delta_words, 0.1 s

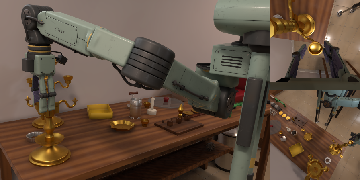R -268 239 733, 0 100 0, 73 0 -68, 55. Base. Camera 467, 1 24 97, 100 -6 0

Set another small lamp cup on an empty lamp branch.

R up 11 B500500500
